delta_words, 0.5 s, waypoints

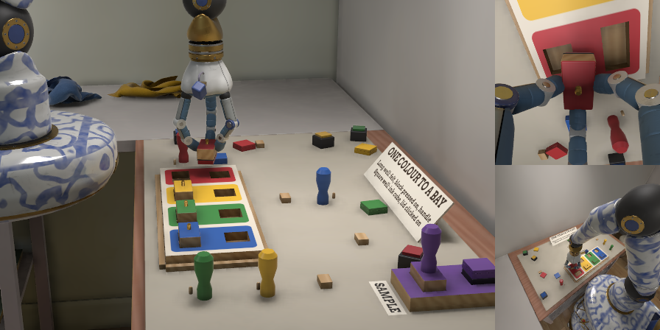R -71 415 1310, 0 100 0, -82 0 57, 29, tips 0 -22 146, 21 12 146, -19 11 145. Base. Camera 507, 0 33 94, 100 0 0

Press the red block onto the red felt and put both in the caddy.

R left 51 down 14 near 13 ccw 13 close 15t500520490i476484485m522487487 B500500500
